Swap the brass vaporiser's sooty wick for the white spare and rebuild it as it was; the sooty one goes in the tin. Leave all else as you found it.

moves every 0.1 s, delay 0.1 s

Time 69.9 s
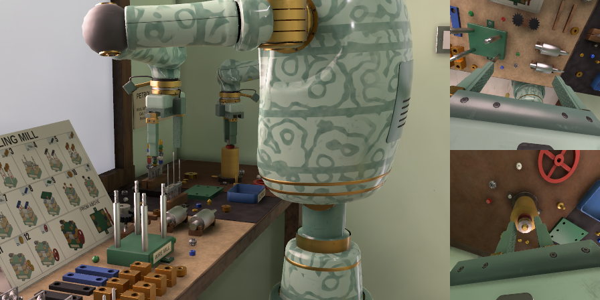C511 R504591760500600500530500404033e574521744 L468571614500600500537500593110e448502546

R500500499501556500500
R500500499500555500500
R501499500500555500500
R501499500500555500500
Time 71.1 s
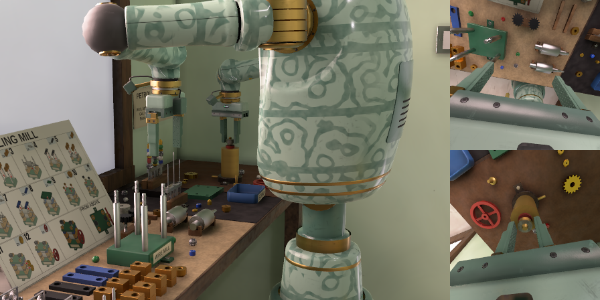C511 R504591760500600500418500558032e573519745 L468571614500600500537500593110e448502546

hold
R500500500500500500500
hold
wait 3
R500500500500477500500
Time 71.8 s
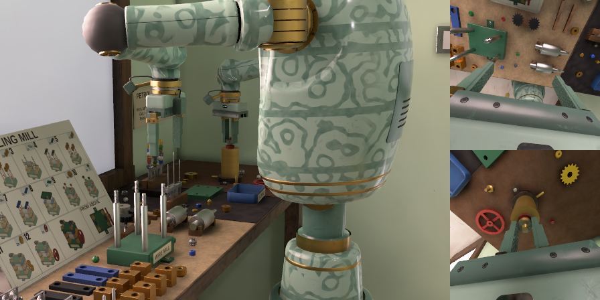C511 R504591760500600500425500566025e573519745 L468571614500600500537500593110e448502546

R500500500500453500500
R500500500499445500500
R500500500499445500500
R500500500499444500500
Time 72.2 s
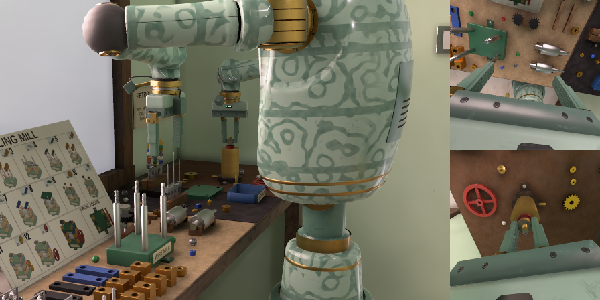C511 R504591760500600500400500507025e573519745 L468571614500600500537500593110e448502546

R500500500499444500500
R500500500499445500500
R500500500499445500500
R500500500499444500500
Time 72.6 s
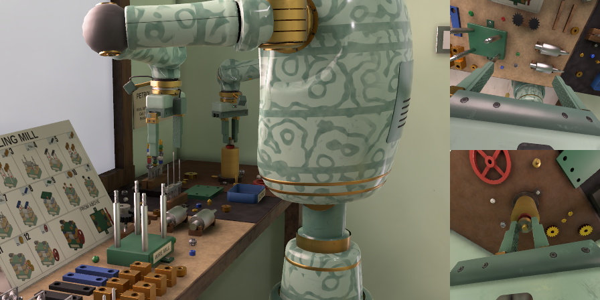C511 R504591760500600500428500431025e574520745 L468571614500600500537500593110e448502546

R500500500499444500500
R500500500499445500500
R500500500499445500500
R500500500499444500500
